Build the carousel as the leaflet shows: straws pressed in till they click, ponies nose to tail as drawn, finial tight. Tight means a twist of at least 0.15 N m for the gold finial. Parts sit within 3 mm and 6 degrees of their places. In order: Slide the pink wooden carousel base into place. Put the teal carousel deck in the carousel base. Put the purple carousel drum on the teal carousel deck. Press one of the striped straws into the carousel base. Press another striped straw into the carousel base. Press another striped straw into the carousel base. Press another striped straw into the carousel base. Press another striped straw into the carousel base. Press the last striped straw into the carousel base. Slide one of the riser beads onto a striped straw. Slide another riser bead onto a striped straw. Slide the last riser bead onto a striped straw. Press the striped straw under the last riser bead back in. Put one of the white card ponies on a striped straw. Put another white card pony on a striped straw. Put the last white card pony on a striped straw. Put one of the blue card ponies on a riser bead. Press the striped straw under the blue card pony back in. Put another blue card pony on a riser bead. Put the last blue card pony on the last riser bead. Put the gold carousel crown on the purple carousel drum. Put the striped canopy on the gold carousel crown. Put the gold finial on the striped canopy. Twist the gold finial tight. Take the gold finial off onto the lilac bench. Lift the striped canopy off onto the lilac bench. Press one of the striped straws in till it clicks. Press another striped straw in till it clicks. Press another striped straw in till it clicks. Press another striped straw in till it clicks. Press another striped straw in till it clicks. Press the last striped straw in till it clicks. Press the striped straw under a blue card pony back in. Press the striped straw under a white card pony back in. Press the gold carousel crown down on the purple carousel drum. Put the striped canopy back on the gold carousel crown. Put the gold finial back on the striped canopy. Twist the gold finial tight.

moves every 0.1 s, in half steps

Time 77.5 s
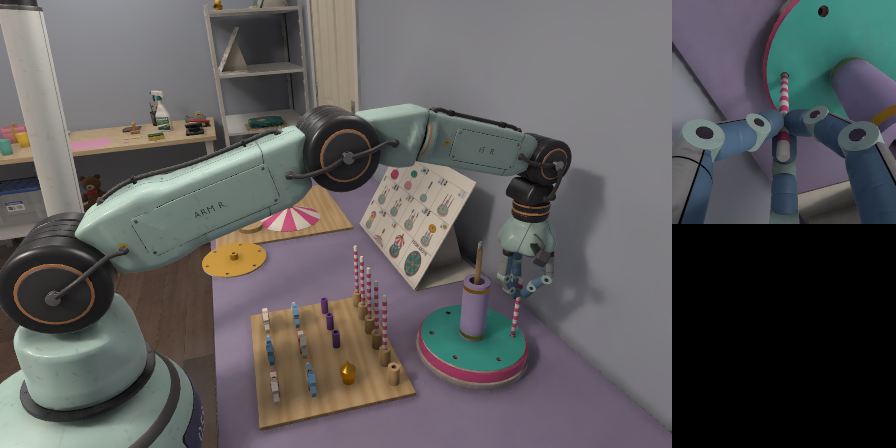C525 R580616421501600499420501561001t500491645i507504645m493505645e499537395

hold
R503502501500500500500t500513493i484490489m516490489
Rt500504498i494496497m506497497
Rt500499500i501500500m499500500
Rt500497500i502501500m497501500
Rt500495500i503502500m496502500
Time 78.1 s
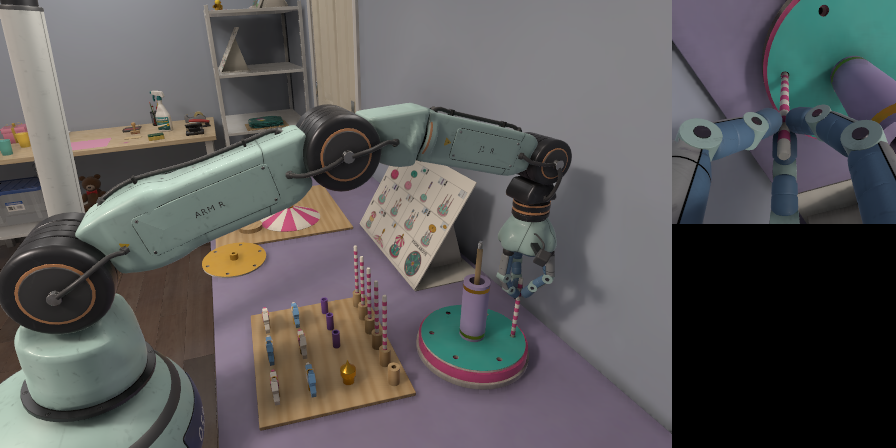C525 R581616422501600499420501561006t500489646i510505646m491506646e499537395

hold
Rt500498500i502501499
hold
Ri502501500m499501500
R499494498t500499501m498501501
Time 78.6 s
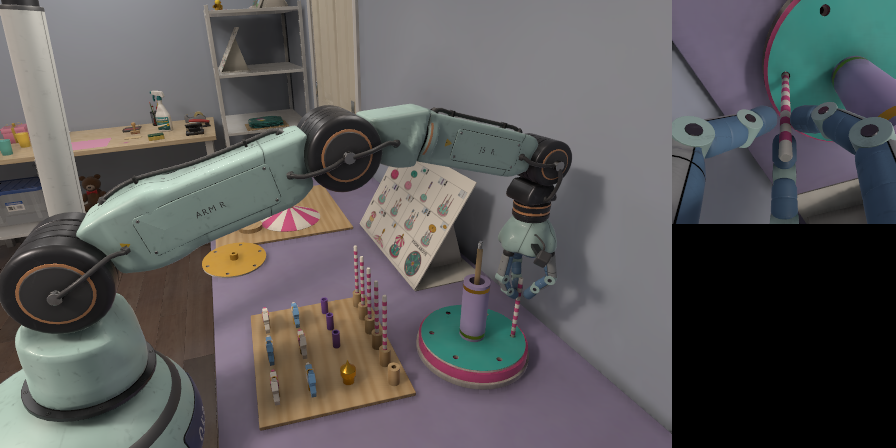C525 R581616422501600499420501561012t500486646i512507645m488507646e499537395

R499482498499500503500t500498501i502501501
R499456498i502501501m498501501
R497438499500502500500
R492442490t500499500
R482462477499504498500m499500500
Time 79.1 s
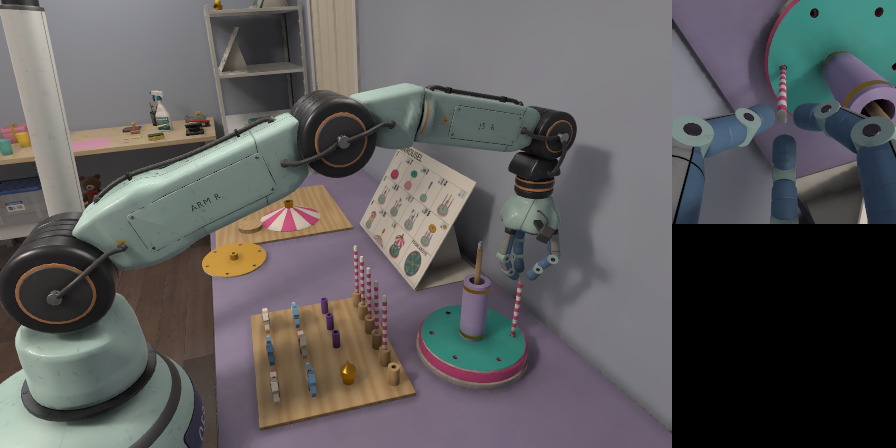C525 R579604420500600499421501561017t500484646i514508646m486508647e498532394

R464472454501508497500
R439472434503512497500
R407476432503518497500
R386484443502520499500
R373494470500520500500
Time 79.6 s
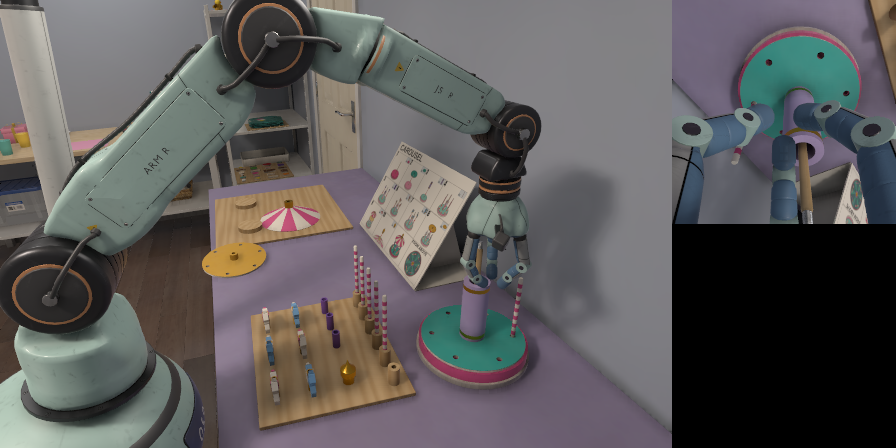C525 R561598406504600501430502571017t500483646i514508646m486508647e481502385

R368504500501520502500
R367512528500518504500
R373516543498516505500
R386520542498514505500
R403522531500510506500
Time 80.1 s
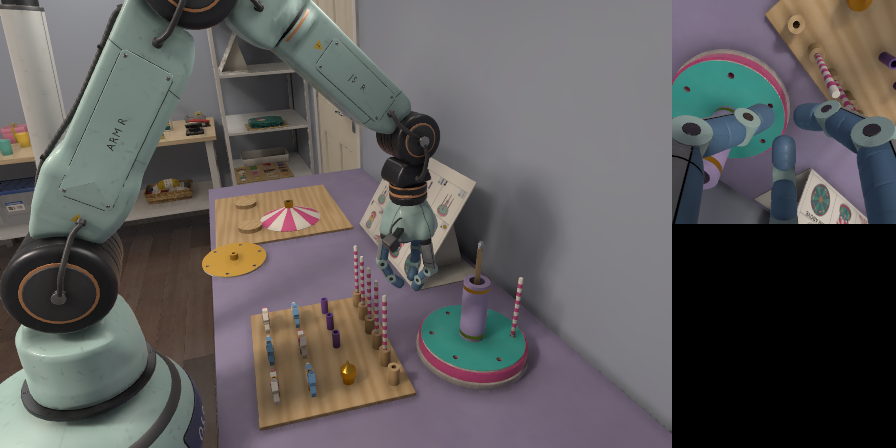C525 R525602412503600500443502582017t500483646i515508647m485508647e462486386

R429520516500506506500
R457516505500504504500
R481510501
hold
hold
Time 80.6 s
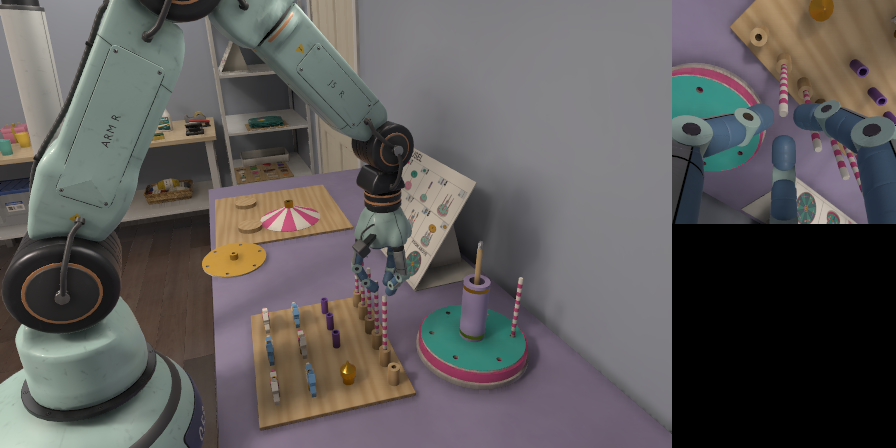C525 R516604414500600500445500583017t500483646i515508647m485508647e458484386

R500500500
R500502500
R500510500
R500522500
R500540500
R502550499
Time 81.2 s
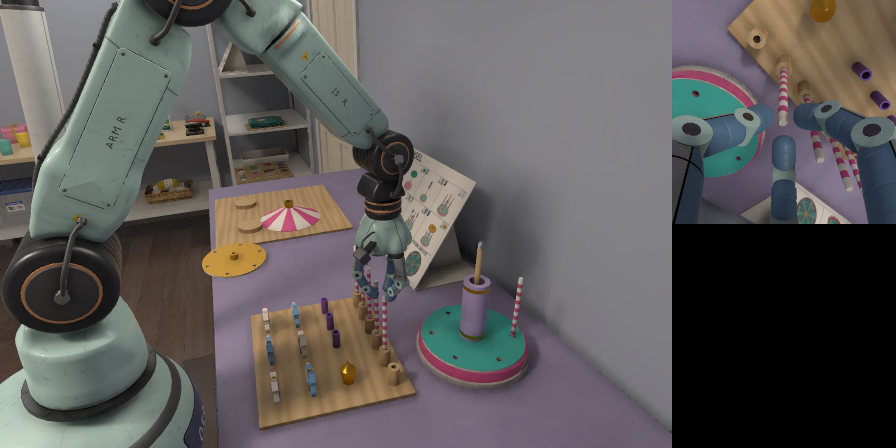C525 R516609414500600500445500583017t500483646i515508647m485508647e460485388

R500546500
R500530500
R500514500
R500504500
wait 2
Rt500505500i496498500m505497500
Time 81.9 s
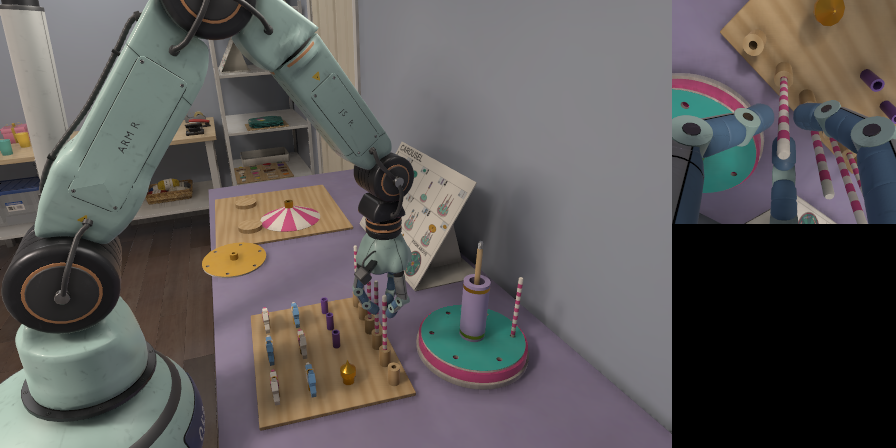C525 R517616414500600500445500583017t500483646i515508647m485508647e465488389

hold
Ri496498500
Rt500505500i495498500m505497500
Rt500504500i496498500m505497500
Rt500505500i495497500m505497500
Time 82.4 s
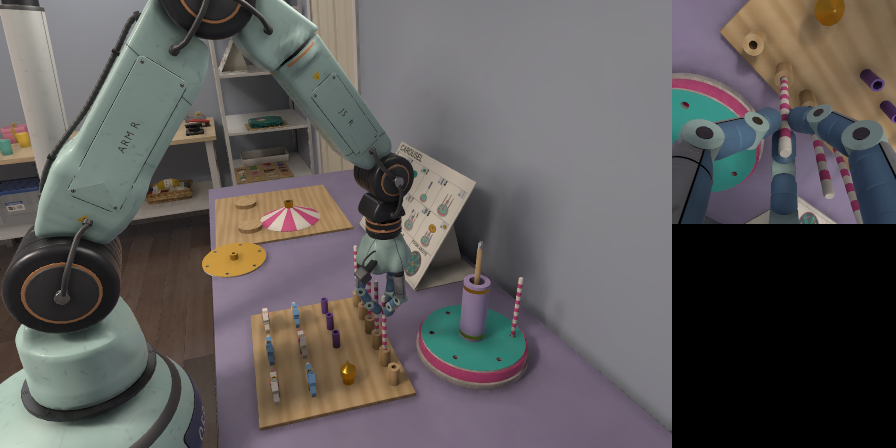C525 R517616414500600500445500583005t500490647i510506647m491505648e464488389

Rt500503498i495497497m506497496
Rt500510494i486491490m515492490
Rt500517489i478487482m522487482
Rt500518489i477487482m523487482
R500492500
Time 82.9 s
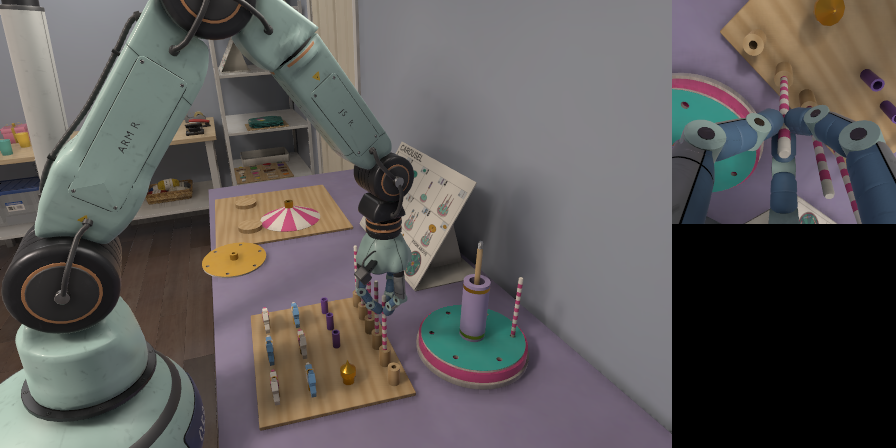C525 R517616414500600500445500583002t500491646i508504646m493504646e465488389

R500480500
R500464500
R500448500
R505448502
R513466505500498500500
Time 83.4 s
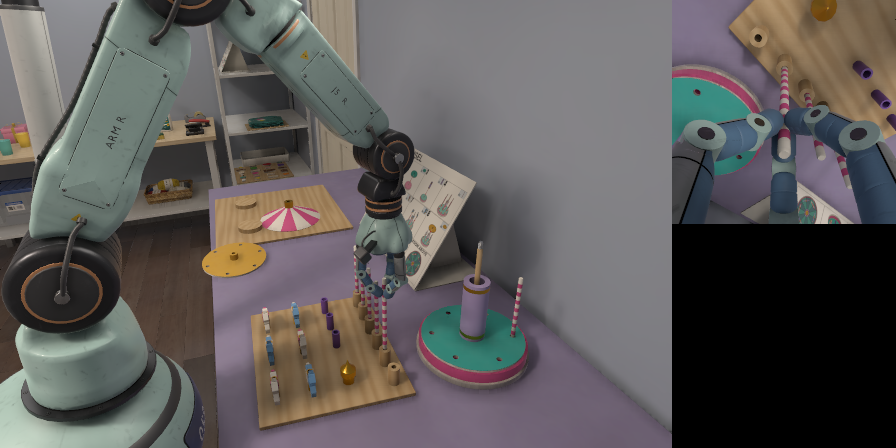C525 R517606414500600500445500583002t500491646i508504646m493504646e459484387

R531484518500496500500
R553492535500492500500
R571492553500488500500
R584482567500484500500
R591474575499480498500
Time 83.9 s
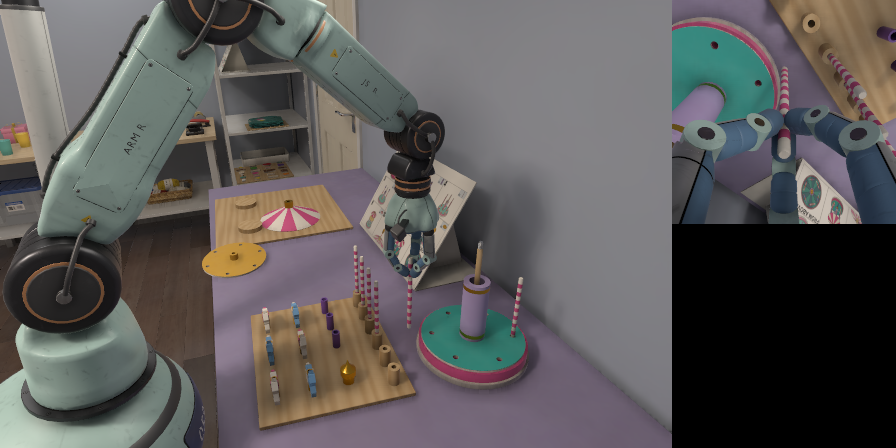C525 R532602425500600500437500578002t500491646i508504646m493504646e467491392

R597472575501478497500
R606480563502478499500
R614492546500478500500
R613508527500480500500
R597524506502484499500
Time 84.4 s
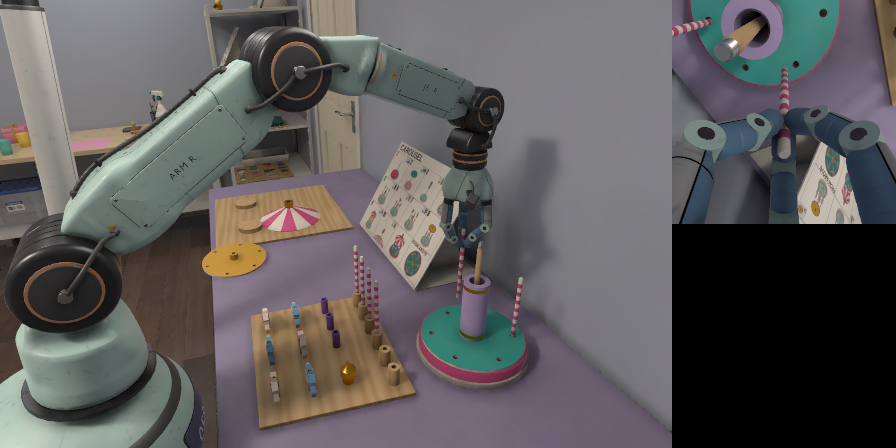C525 R560598440499600499423500564002t500491646i508504646m493504646e486515402

R576528495501490497500
R552520496501494497500
R528510499
R511504500500498500500
hold
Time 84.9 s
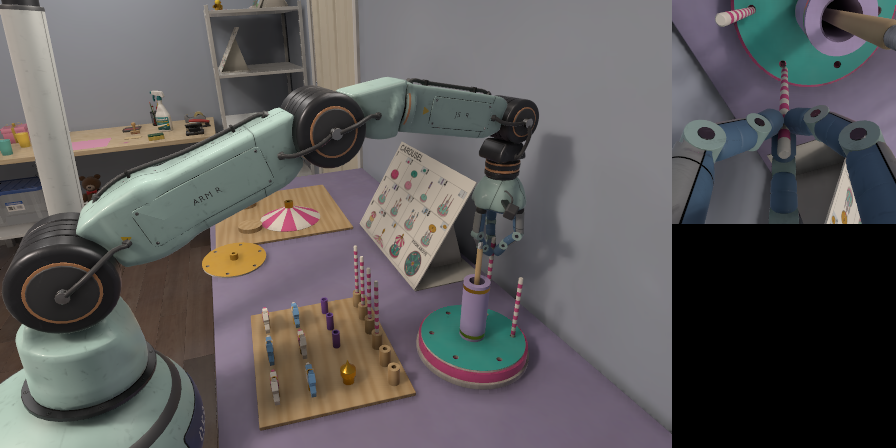C525 R573603439500600500419500559002t500491646i508504646m493504646e494532403

hold
Rt500518489i478489484m521487483
R501504502
R503510503
R503516503
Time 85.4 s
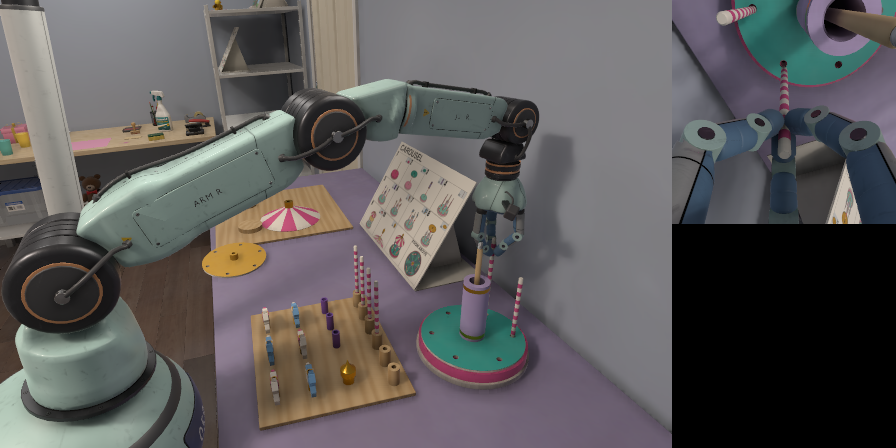C525 R573604439500600500419500559002t500491646i508505646m493504646e495533404

R503522501
R503522501
R502518499
R500516500
R500514500
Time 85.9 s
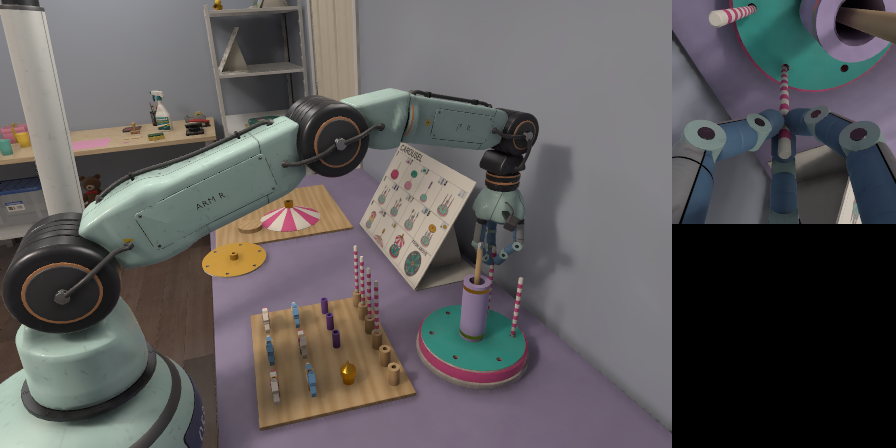C525 R573608440500600500419500559002t500491646i508505646m493504646e495535404

R500512500
R500510500
R500508500
hold
hold
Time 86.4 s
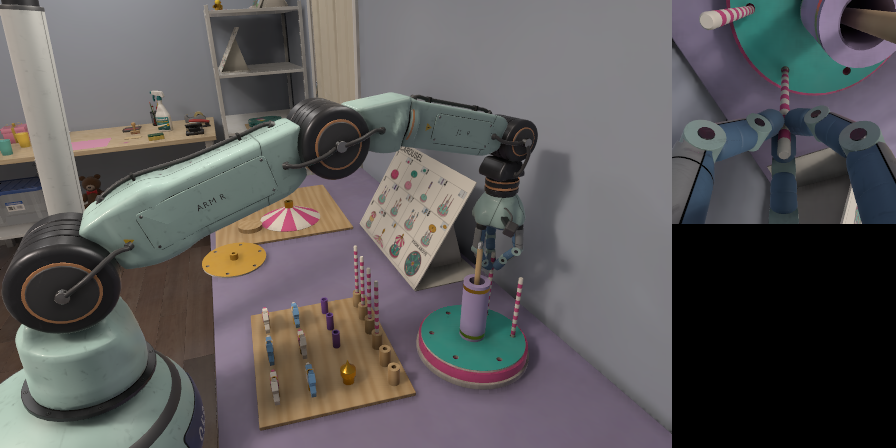C525 R573611440500600500419500559002t500491646i508505646m493504646e496536404

hold
R500504500
R498508501499500498500
R498512501
R498512501
R498516501
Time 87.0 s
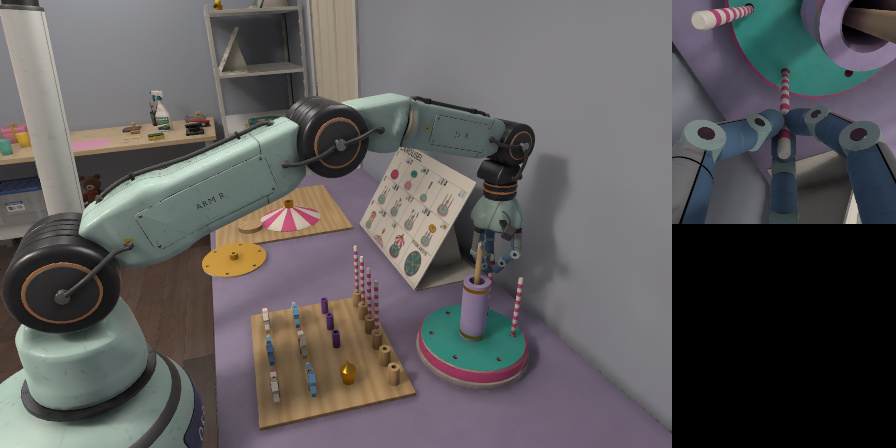C525 R573613440500600499419501559002t500491646i508505646m493504646e495535404

R500514500
R500514500
R500514500
R500516500
R500518500500500500500
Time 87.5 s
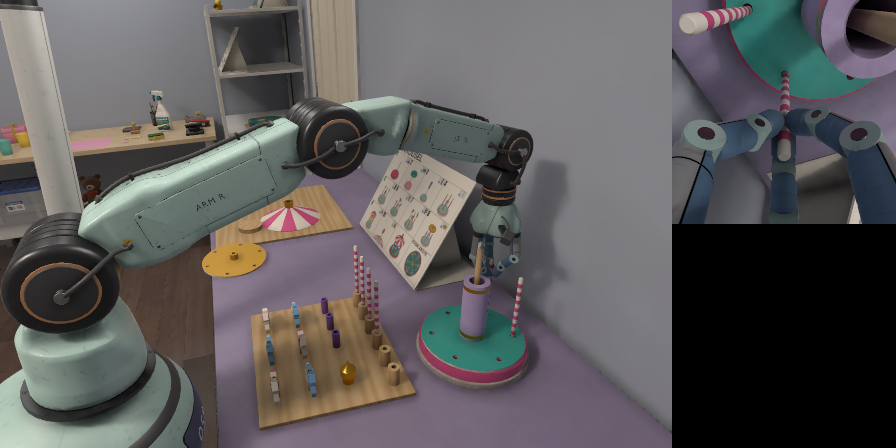C525 R573615440501600499419501559001t500491646i508505646m493504646e495536404

R500518500
R501518502
hold
Rt500516490i478487484m522487484
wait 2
R503502501500500500500t500509496i488493493m512493493
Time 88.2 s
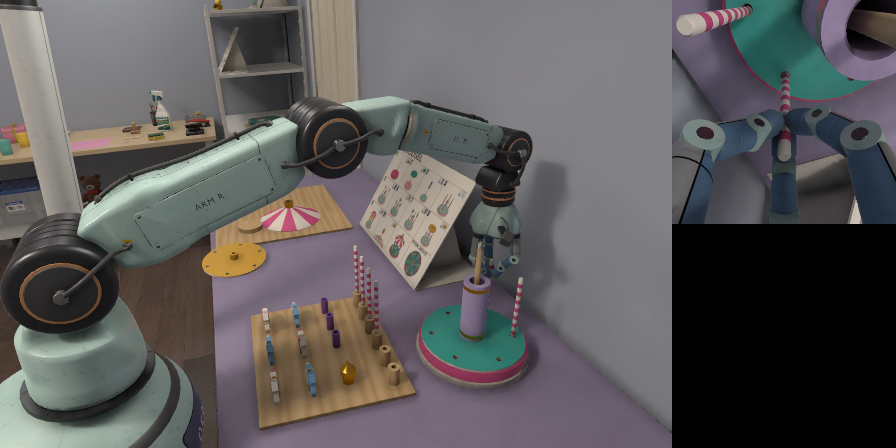C525 R573616440501600500419501559001t500491645i508505645m493504645e495535404

Rt500501500i499500500m501500500
Rt500498500i502501500m498501500
Rt500496500i503502500m496502500
Rt500494500i504502500m494503500
Rt500494500i504503500m494503500
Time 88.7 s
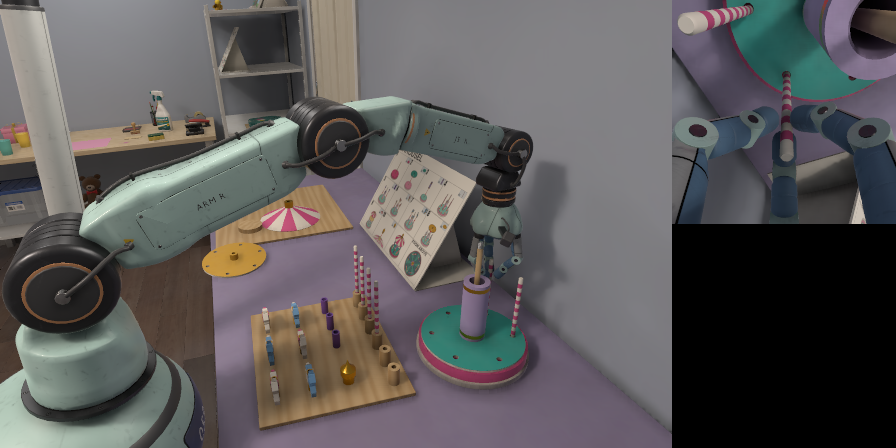C525 R573616440501600500419501559012t500486646i513507646m489507646e495535404

hold
Rt500498500i501501500
R500498500m499501501
R500492500t500500501
R498476501
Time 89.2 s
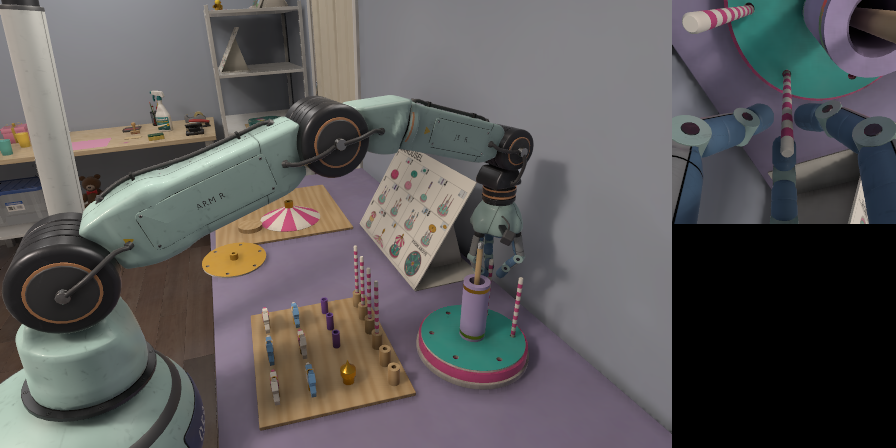C525 R573615440501600500419501559018t500483646i515509646m485509647e495535404

R498450501
R496442500
R492454501
R474472506500502500500
R446484511500506500500
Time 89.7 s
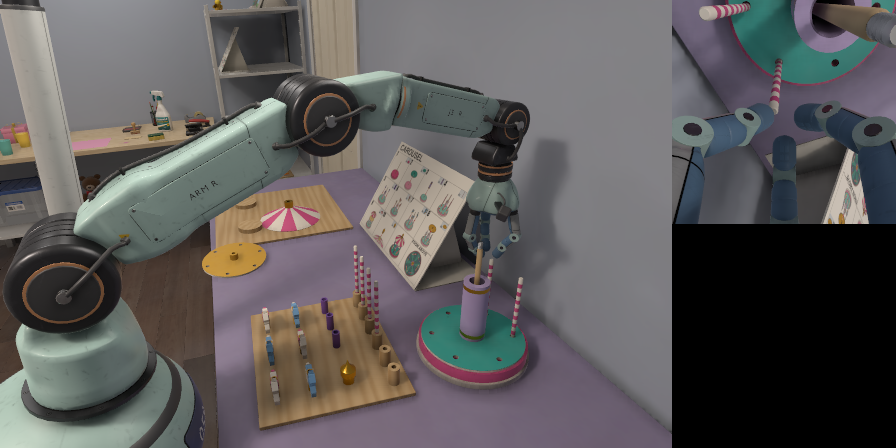C525 R571604440502600500420501559018t500483647i515509646m485509647e492527404

R417488508500508500500
R394492500501512502500
R382492486501514502500
R380492471501516502500
R381494458499516503500
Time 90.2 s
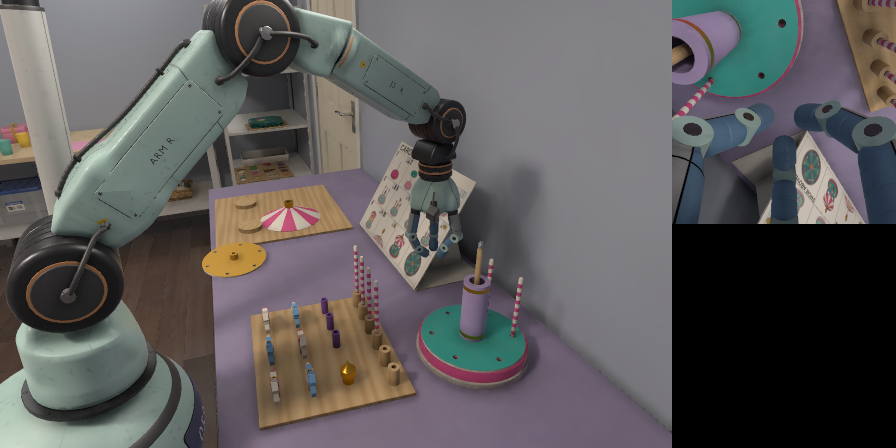C525 R540601437502600500428501570018t500483647i514509646m485509647e474500399

R387498447499516503500
R396506447499514503500
R407512458500512504500
R427516474500510504500
R453514487
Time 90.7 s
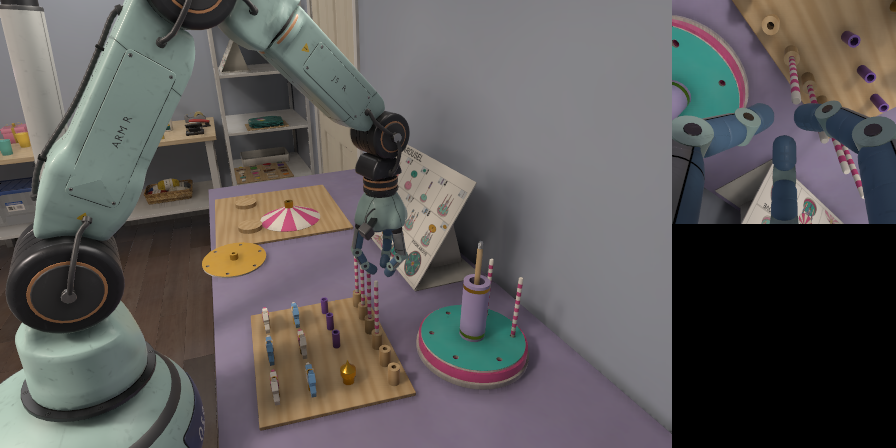C525 R516603427501600500436500577018t500483647i514509646m485509647e459486392

R475510493
hold
hold
hold
R500512500
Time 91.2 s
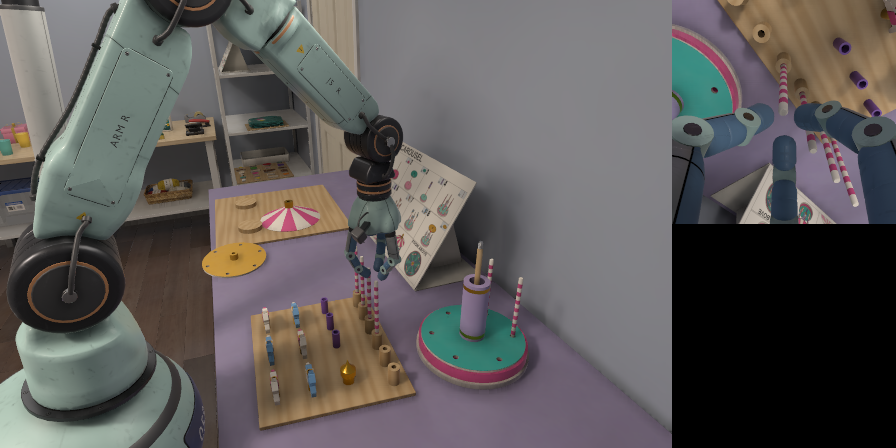C525 R514604426500600500436500577018t500483647i514509646m485509647e458485391

R497524499
R497540499
R500550500500502500500
R500546500
R500530500
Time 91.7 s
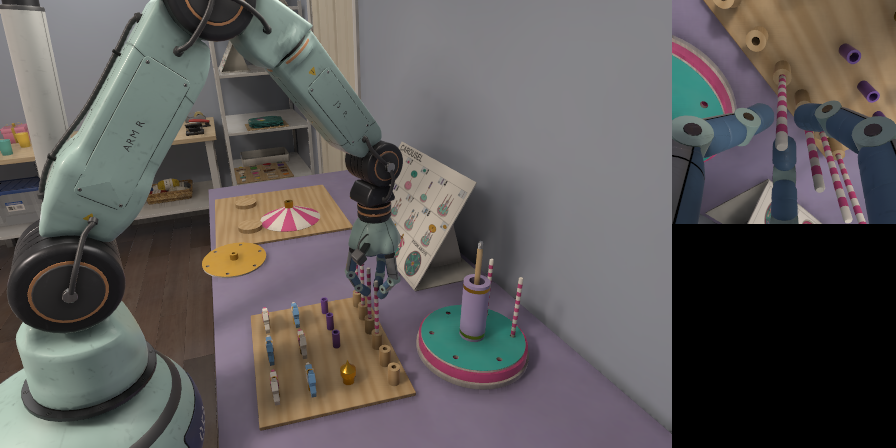C525 R513615426500600500437500578018t500483647i514509646m485509647e463489394

R499514498
R499504498
hold
hold
Rt500505500i497498501m504497500
hold
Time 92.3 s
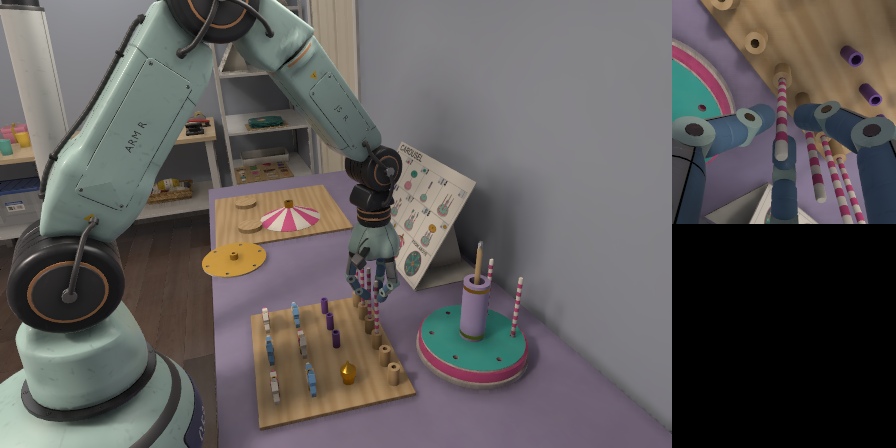C525 R513616426500600500437500578017t500484647i514508646m486509647e464490395

Rt500506500i496498500m505497500
Rt500506500i495497500m505497500
Rt500505500i495497500m505497500
Rt500506500i495497500m505497500
Rt500505497i494497496m506496496
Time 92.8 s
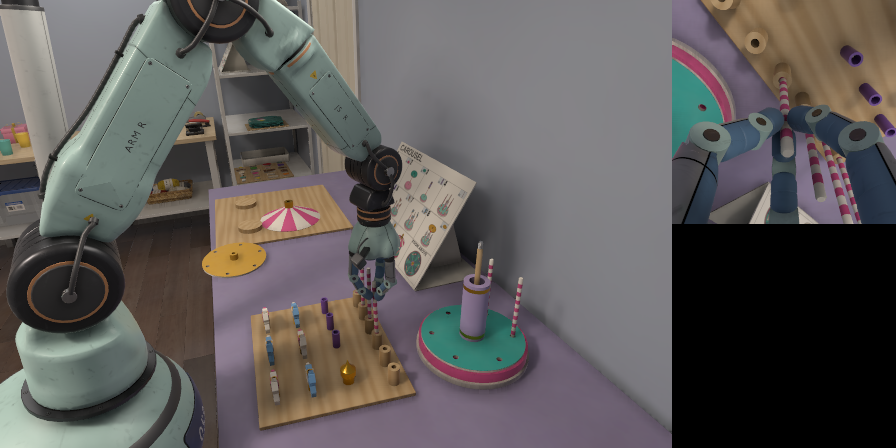C525 R513616426500600500437500578004t500491648i510506648m491505648e464490395

Rt500511492i485491489m515491489
Rt500518488i477487482m523487482
Rt500519488i476486482m524486481
R500498500i477487483
R500486500t500518489m523487483
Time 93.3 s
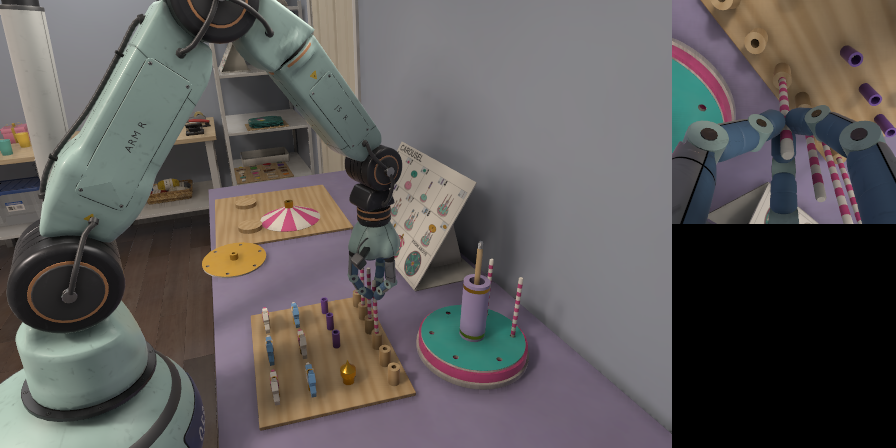C525 R513616426500600500437500578002t500492646i509505646m492504646e464490395

R500470500
R500450500
R502442499
R516454498
R537474489
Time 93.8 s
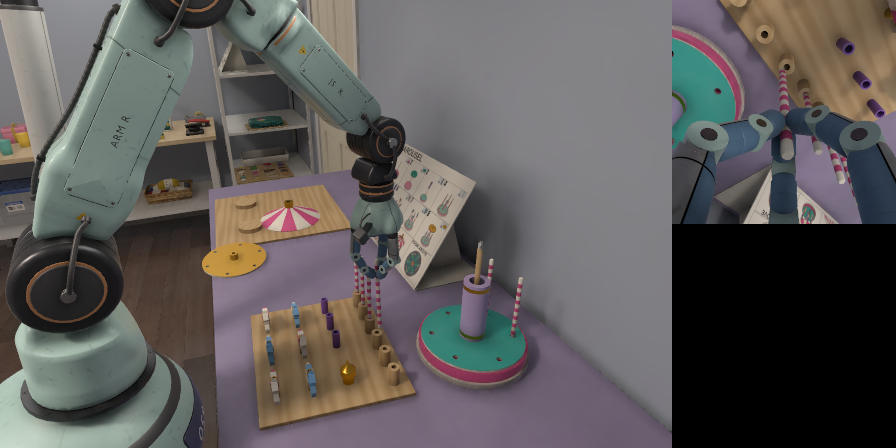C525 R516604425500600500437500578002t500492646i509505646m492504646e458485391

R565488474499500498500
R590490455
R607488439
R612486431
R617486433
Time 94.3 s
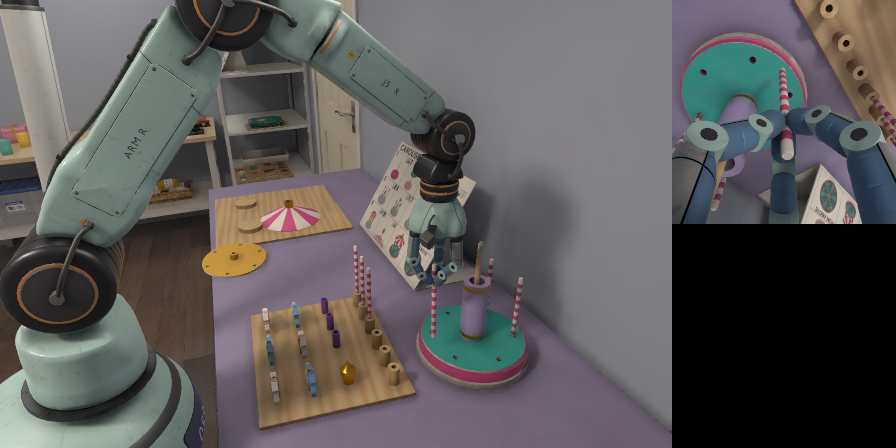C525 R542601411500600500437500578002t500492646i509505646m492504646e470492387

R618490445
R613502469
R603512493
R575516504498500501500
R543514504
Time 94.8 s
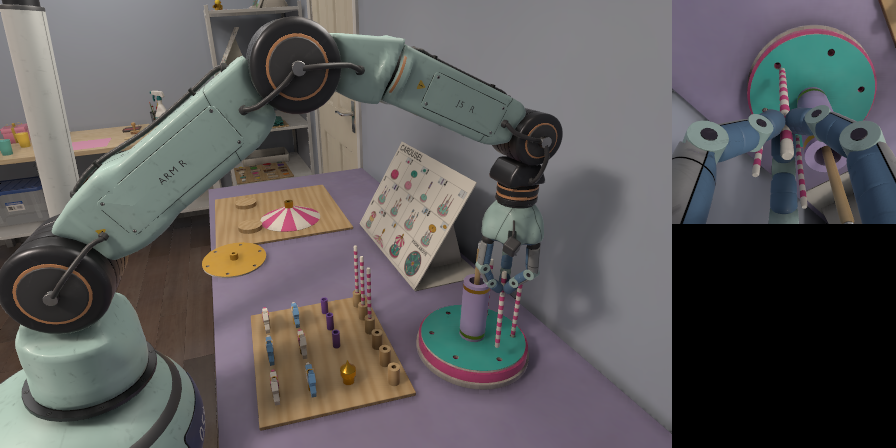C525 R567602406499600499437500578002t500492646i509505646m492504646e487509386

R519508503
hold
hold
hold
R498508501
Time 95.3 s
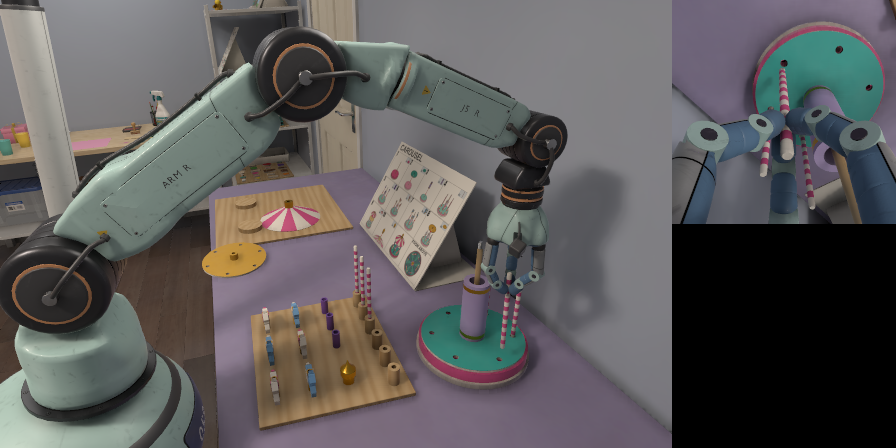C525 R569603406500600499437501578002t500492646i509505646m492504646e489512386

R498514501
R498520501
R498522501
R498522501
R500518500
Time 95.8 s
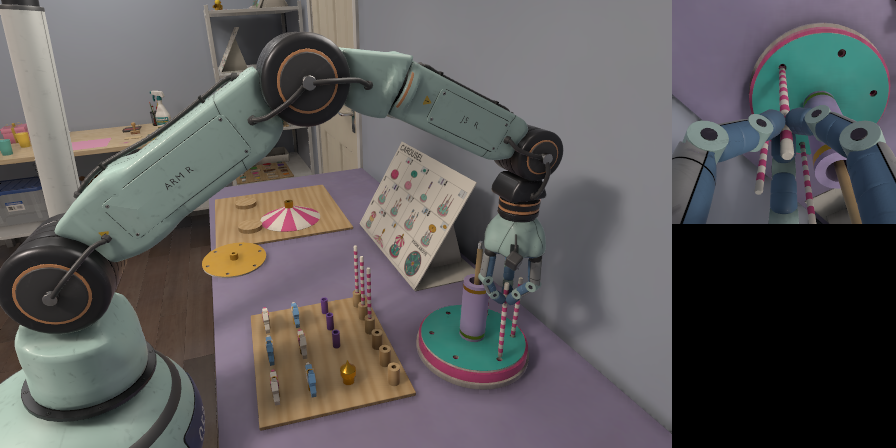C525 R568608406500600499437500578002t500492646i509505646m492504646e490513387

R500514500
R500512500
R500512500
R500510500
R500506500
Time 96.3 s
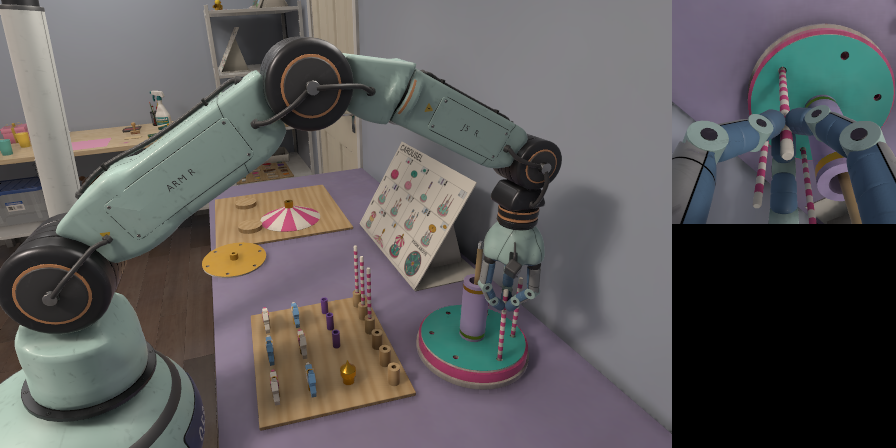C525 R568611406500600499437500578002t500492646i509505646m492504646e491514387

hold
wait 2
R502502499
R502508499501500502500
R504514498502500504500
R504514498502502504500
